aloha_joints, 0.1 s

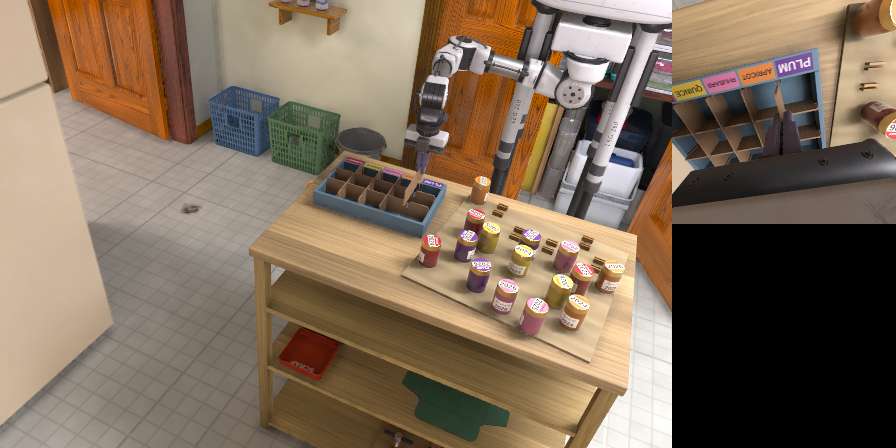R joints 90 97 -89 100 97 -90 9, 633 -333 965, -1 0 -100, -1 100 0, 1. Torso joints 662. Base. Camera 1989 -33 1783, -74 -30 -60, -42 91 6
[1.577, 1.690, -1.556, 1.738, 1.695, -1.572, 0.156, 0.01, 0.662, 0.000, 0.000, 0.000]

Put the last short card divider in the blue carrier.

[1.576, 1.681, -1.567, 1.741, 1.680, -1.564, 0.160, 0.00, 0.662, 0.000, 0.000, 0.000]
